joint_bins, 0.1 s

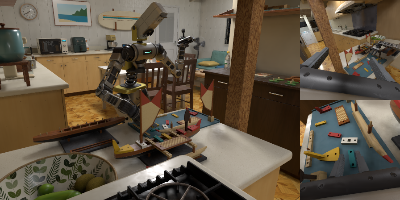R joints 3 42 15 75 -89 85 -84, 423 -394 795, 37 70 -61, 88 -47 -1, 30. L joints 19 39 45 138 -68 84 -27, 311 238 1211, 57 -82 -7, -77 -50 -38, 110. Torso joints 396. Base. Camera 1042 -1322 1276, -54 79 -29, 82 57 0

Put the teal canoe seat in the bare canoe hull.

129 126 126 125 127 126 125 70 128 128 128 128 128 128 128 255 128 128 128 128
